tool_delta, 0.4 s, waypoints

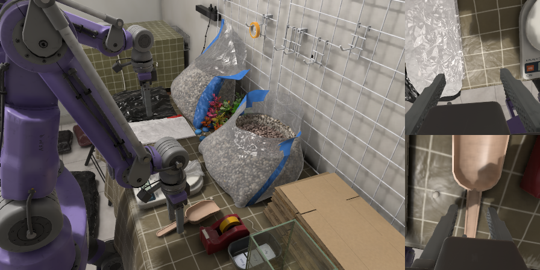R -75 680 565, 0 100 0, 50 0 -87, 42. L -194 515 935, -1 100 1, 29 1 -96, 80. Camera 704, 0 56 83, 100 0 0

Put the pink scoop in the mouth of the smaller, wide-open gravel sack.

R501499512500500501500 L500500500
